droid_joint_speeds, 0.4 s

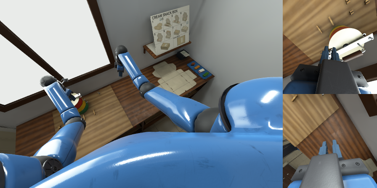R joints -18 47 61 10 -101 -58, 669 15 317, 6 20 -98, 98 -20 1, 20. L joints 24 31 80 0 -112 130, 564 430 257, -1 0 -100, 44 90 0, 13. Torso joints 825. Base. Camera 95 -17 933, 48 -13 -87, -25 -97 0

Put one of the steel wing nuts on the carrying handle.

[0.00, 0.00, 0.00, 0.00, 0.00, 0.00, 0.79, -0.11, 0.05, -0.10, 0.00, 0.06, 1.22, 1.00, 0.000, 0.000, 0.000, 0.000]
